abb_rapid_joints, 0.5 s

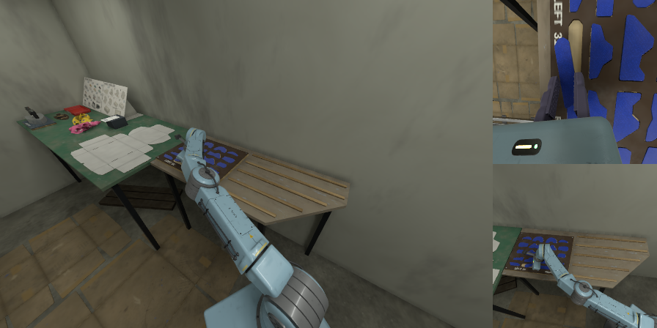R joints -20 75 -68 39 73 81 90, 855 127 73, 46 38 -80, 70 -72 6, 23. Torso joints 420. Head -26 38. Camera 17 147 620, 71 -35 -62, -44 -90 0
MoveAbsJ [-20.3,75.5,-68.1,38.7,72.7,81.0,89.9], vmax, fine, tool0;
g_MoveTo 23.3;
Set_torso [419.5];
Set_head [-26.1,38.0];

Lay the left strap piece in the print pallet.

MoveAbsJ [-19.9,78.8,-67.4,34.3,81.5,66.5,107.4], vmax, fine, tool0;
g_MoveTo 20.5;
